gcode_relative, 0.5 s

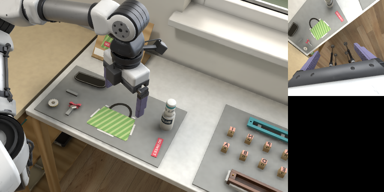R 555 -19 265, 0 0 -100, 0 -100 0, 110. Camera 196 -434 875, 49 47 -74, 76 -65 9

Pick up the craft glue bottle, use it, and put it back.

G91 G1 X44.5 Y-0.9 Z-24.5 A0.0 B0.0 C-1.8 S84.0
